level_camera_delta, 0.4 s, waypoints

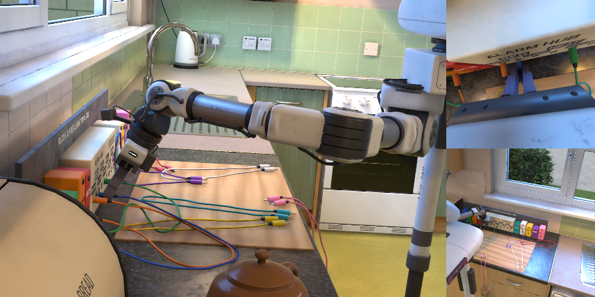R -204 395 1281, -47 88 -1, -2 1 100, 10. Base. Camera 456, 1 22 98, 100 -7 0

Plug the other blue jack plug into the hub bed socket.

R483501500500500501490
